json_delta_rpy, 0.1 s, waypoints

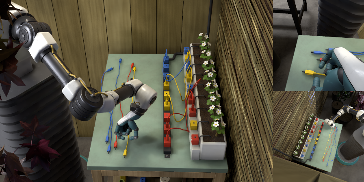R 140 -507 60, -35 -40 -85, -37 89 -27, 13, tips 17 27 107, 17 67 108, 6 43 74, -10 41 66, -22 39 60. Base. Camera -593 -1267 1242, 55 52 -65, 66 -75 -4

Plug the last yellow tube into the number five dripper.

{"arm": {"position": {"x": -2.5, "y": 3.7, "z": -4.3}, "rotation": {"roll": 8.9, "pitch": -1.3, "yaw": 3.8}, "grip": 0.14, "thumb": {"thumb_x": -1.2, "thumb_y": 0.2, "thumb_z": -1.1}, "index": {"index_x": -0.1, "index_y": -0.2, "index_z": 0.0}, "middle": {"middle_x": 0.0, "middle_y": 0.0, "middle_z": -0.3}, "ring": {"ring_x": 0.0, "ring_y": 0.0, "ring_z": -0.6}, "little": {"little_x": 0.1, "little_y": 0.2, "little_z": -0.2}}, "base": {"forward": -0.6, "left": -0.3, "turn_left": 0.0}}
